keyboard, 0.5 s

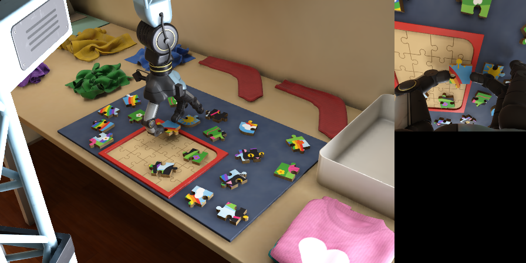R -115 717 1082, 1 100 1, 61 -2 79, 41, tips 0 -33 158, 30 112 166, 0 31 160, -30 113 166. Camera 1520, -2 56 83, 100 4 0

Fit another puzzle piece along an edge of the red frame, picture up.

> f4 w1 e3 x15
